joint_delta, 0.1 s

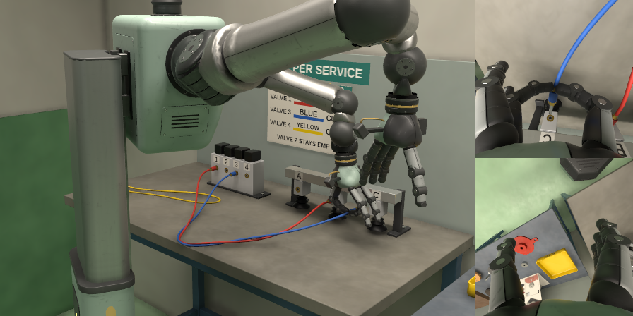R joints 139 67 -132 128 -83 16 55, 403 -358 311, 0 0 -100, 0 100 0, 126, tips 0 -75 145, 23 74 147, 0 74 147, -23 74 147. L joints 78 18 -98 78 -69 -10 79, 575 51 87, 8 -9 -99, -34 93 -11, 0, tips 0 11 128, 23 -78 145, 0 -7 131, -23 -77 145. Torso joints 875. Base. Camera -274 -1223 645, 36 90 -25, 93 -37 0

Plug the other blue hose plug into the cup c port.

R500499500501500501501500t500500500i500500500m500500500r500500500 L487467495407522510477499t500484489i500499500m500527478r500500500 B500500500
